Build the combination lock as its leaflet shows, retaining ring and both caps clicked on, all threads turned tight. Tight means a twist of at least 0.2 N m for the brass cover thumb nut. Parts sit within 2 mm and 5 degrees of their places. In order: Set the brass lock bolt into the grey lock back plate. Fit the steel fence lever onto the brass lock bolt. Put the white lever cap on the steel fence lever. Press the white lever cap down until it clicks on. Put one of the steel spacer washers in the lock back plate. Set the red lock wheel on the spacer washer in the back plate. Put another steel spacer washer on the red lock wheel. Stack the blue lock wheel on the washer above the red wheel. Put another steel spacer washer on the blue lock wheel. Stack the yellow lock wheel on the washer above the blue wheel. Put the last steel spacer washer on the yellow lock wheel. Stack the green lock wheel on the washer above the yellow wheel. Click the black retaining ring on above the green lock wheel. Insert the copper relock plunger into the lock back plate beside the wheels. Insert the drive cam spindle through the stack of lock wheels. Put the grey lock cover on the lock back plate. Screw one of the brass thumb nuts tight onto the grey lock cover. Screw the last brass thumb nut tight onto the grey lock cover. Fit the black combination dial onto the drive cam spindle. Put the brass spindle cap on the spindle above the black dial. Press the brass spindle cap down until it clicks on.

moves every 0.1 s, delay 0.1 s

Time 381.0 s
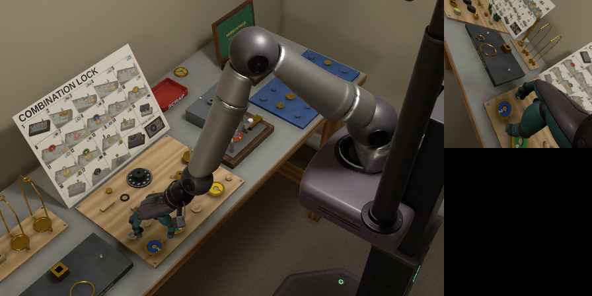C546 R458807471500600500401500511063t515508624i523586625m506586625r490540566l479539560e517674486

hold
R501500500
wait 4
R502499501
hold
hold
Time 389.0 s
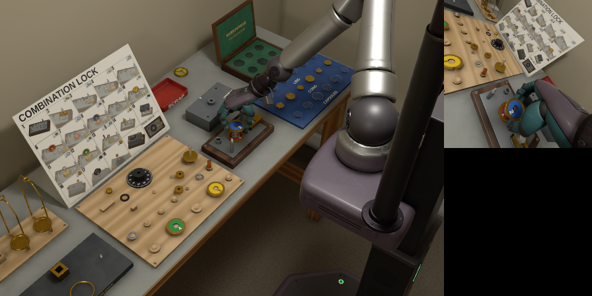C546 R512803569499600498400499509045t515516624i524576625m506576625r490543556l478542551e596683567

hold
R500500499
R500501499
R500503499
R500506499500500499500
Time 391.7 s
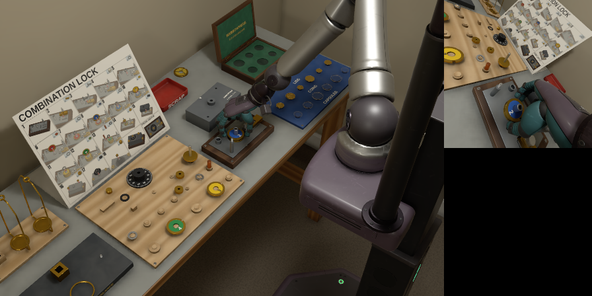C546 R512810569500600498400500509055t515512624i524582625m506582625r490540563l478540557e591687570

R501488500r500500502l501500502
R500492499
hold
Rl500499501
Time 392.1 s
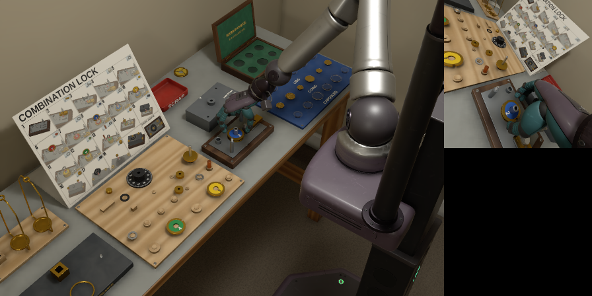C546 R512806569500600498400500509055t515512624i524582625m506582625r490540566l479540559e593684568

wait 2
Rt500499500i499501500m500499500
Rt500494501i498507501m499490497
Rt500486501i495515501m499471480
Rt500480499i494520499m499466461
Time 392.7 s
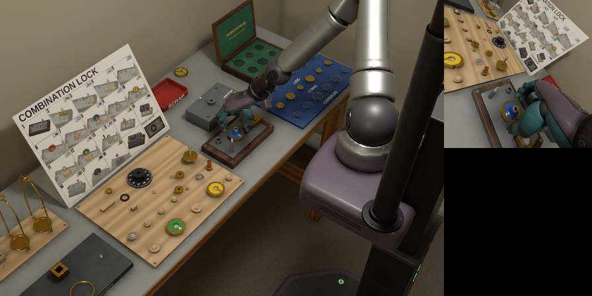C546 R512806569500600498400500509056t515510625i523584626m506578624r490540566l478539560e593684568

Rt501483498i494515497m500477458
Ri498508498
Rt500496499i498503499m501498492
Ri499500500m501500496
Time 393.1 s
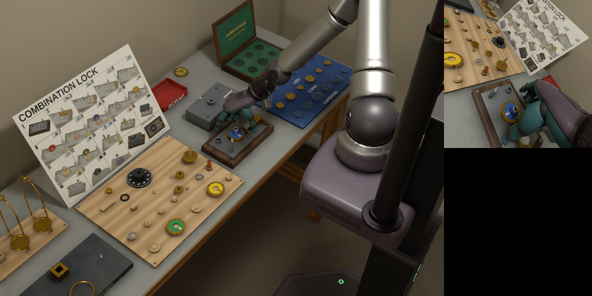C546 R512806569500600498400500509071t515489623i516605624m506544579r490540566l478539560e593684568

hold
R500499497t500511502i499488502
R498499494500499500500
R495500485499498500500t500512500i500488499
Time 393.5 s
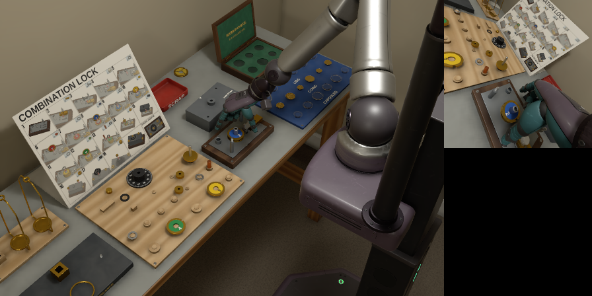C546 R512806569500600498400500509067t515491624i515602625m507544575r490540566l478539560e593684568

R490500474t500509497i500490492
R485500462499497500500t499509491i500488485
R481500451499496500500t500513483i501489485
R478500443499495500500t501510486i502490491
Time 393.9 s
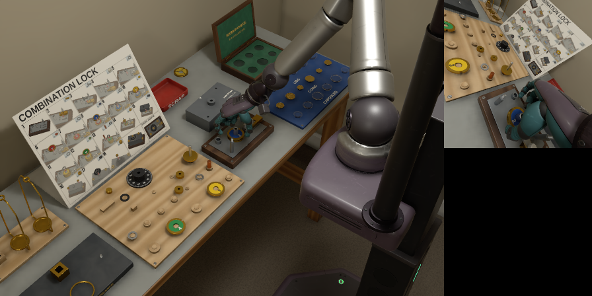C546 R509806562500600496400500507042t515506621i515583617m507544575r490540566l478539560e586682567

R477500438498495500500t501511491i501497497
R476500437498495500500t500503497i500497499
R476500437498494500500t500503499i500497500
R476501437498494500500t500500499i500497499m500500499
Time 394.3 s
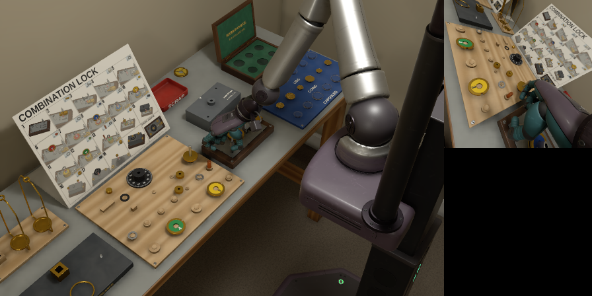C546 R501806542500600494400500501025t516519607i516575608m507544575r490540566l478539560e567676561

R475501438498494500500t501504499i501495498m500500497r500500498l501500498
R471500441499495500500t500500499i500498500m500499500r501500500l501500500
R466500445499495500500t500503499i500496499m500500499r500500499l500500499
R459500449498495500500t500499500i500501500m500500501r500500501l500500501
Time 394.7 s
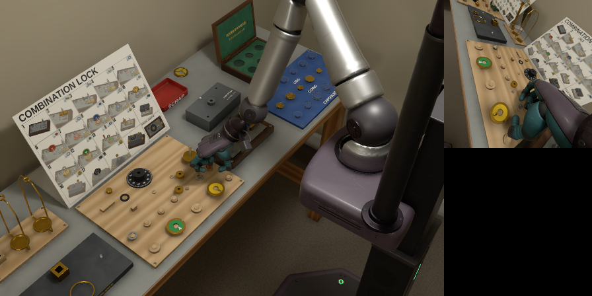C546 R493807521501600492400501494020t517521606i517570607m507544573r490540565l479539559e548674550

R453500454498494500500t500500501i499503501
R449500458498494500500t500500501i499503501
R446500460498494500500
R445500461498495500500
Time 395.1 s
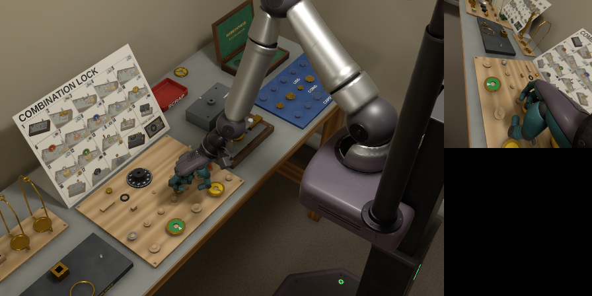C546 R478807505502600491401501488021t516521606i517572608m507544574r490540566l479539559e533676539

R445500462498495500500
R445500463498495501500
R447501464498495501500
R452502467498495501500
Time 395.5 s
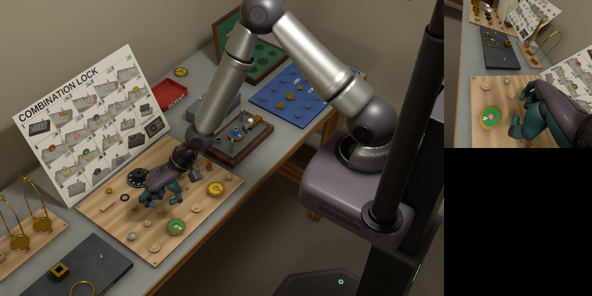C546 R459808492503599489402501482021t516522606i517572608m507544574r490540566l479539559e523680528

R461503473498496501500
R472503480499497501500
R483503488
R492503494
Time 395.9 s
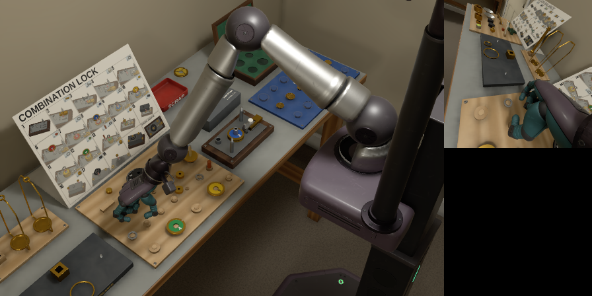C546 R445809482504599487403501477021t516522606i517572608m507544574r490540566l479539559e515686522

hold
hold
hold
hold
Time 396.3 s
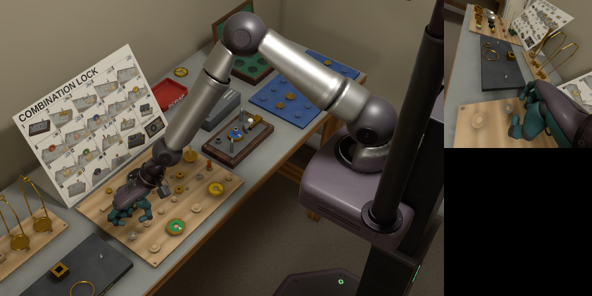C546 R442810480503599487403500476021t516522606i517572608m507544574r490540566l479539559e514688520

hold
hold
R502499501
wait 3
R501502499
R500507497
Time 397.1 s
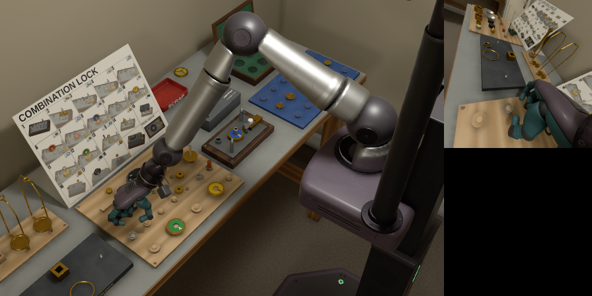C546 R443810480503599487403500476021t516522606i517572608m507544574r490540566l479539559e514688521

R499514495
R499520494
R499521495
R500519497
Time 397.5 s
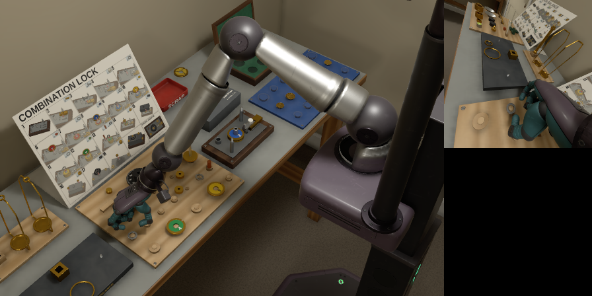C546 R442814479503599487403500476021t516522606i517572608m507544574r490540566l479539559e512691520

R501514498
R501509500
hold
hold
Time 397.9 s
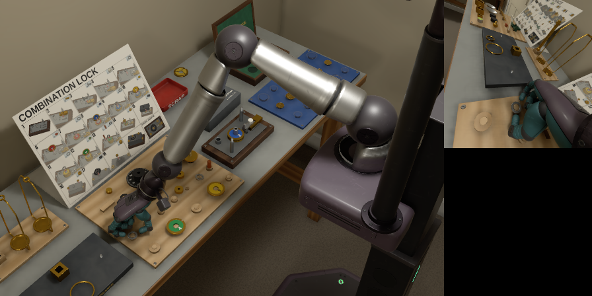C546 R442819478503599487403500476021t516522606i517572608m507544574r490540566l479539559e510696519

hold
R501499500
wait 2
Rt501505500i501495500
hold
Ri501495500
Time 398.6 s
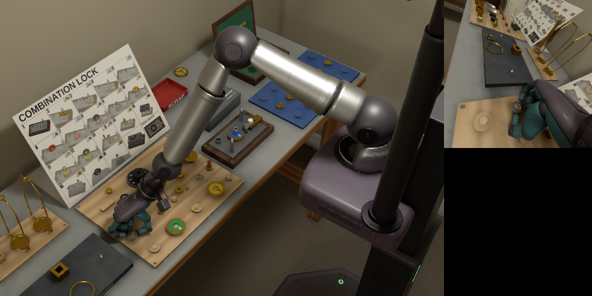C546 R442820478503599487403500476017t517524606i517569608m507544574r490540566l479539559e510696519

Rt500502500i500495500
Ri500495500
Rt500502500i500495500
Rt500499499i500499499
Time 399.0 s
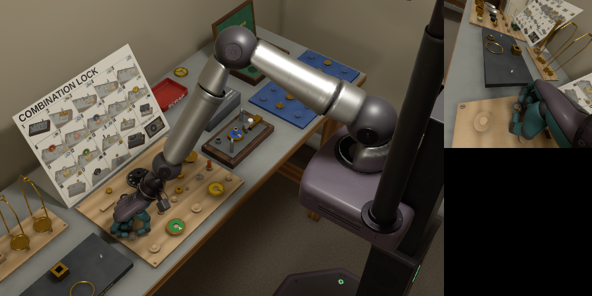C546 R442820478503599487403500476011t517527607i518563608m507544574r490540566l479539559e510696519

Rt500502498i500497498m500500498r500500498l500500498
Rm500500497r500500497l501500497
Rt501503500i501496499m500500497r500500497
Rm500500497r500500497l501501497
Rt500503499m500500497r500500497
Rm500500497r500500497l500500498
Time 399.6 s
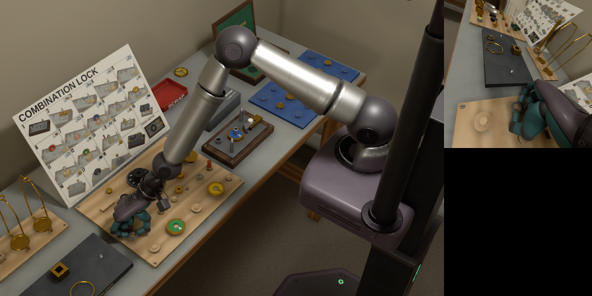C546 R442820478503599487403500476011t518528607i518564608m507544570r490540562l479539556e510696519

Rm500500497r500500497l500500498
hold
R501497500m500501497r500501498l500501499
R502493500
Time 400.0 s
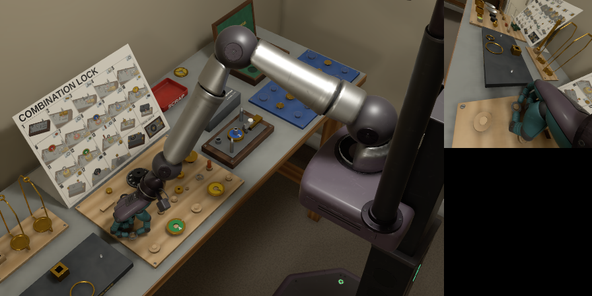C546 R442820478503599487403500476010t518528607i518564608m507544566r490540559l479540553e510696519

R503487503500501500500
R507481508500502500500r499502499l500501499
R512477517500505500500
R519476526500507500500
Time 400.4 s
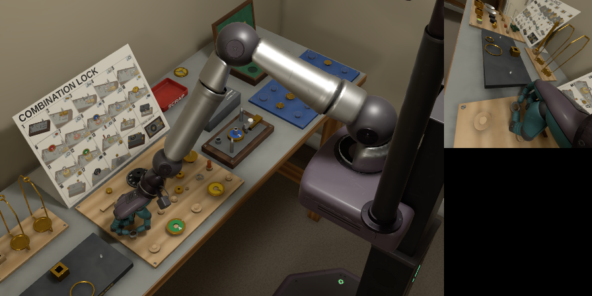C546 R442816479503599487403500477011t518529607i518564608m507545564r490541558l479541553e511693519

R527477537500511500500
R534479545500513500500
R538482550500513500500
R540485552501511500500
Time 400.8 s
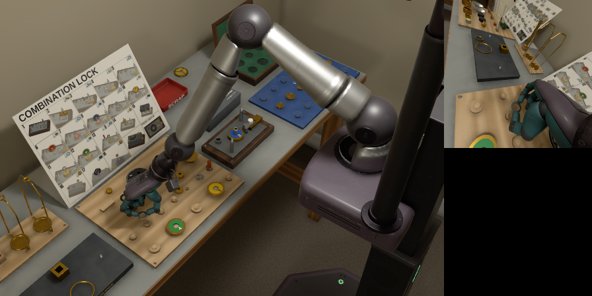C546 R450809490502599487401500488011t518529607i518564608m507545564r490542557l478542552e518683524

R542489553501509500500
R543491553500508500500
R544493553500506500500
R544493553500505500500
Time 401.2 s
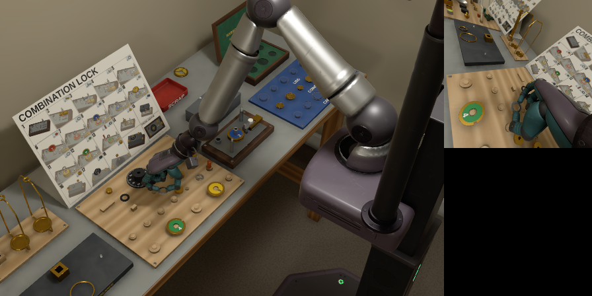C546 R463805508500599487400500500011t518529607i518564608m507545564r490542557l478542552e529677534

R544494552500505499500
R544494552500505499500
R544494552500505500500
R544494553500504500500
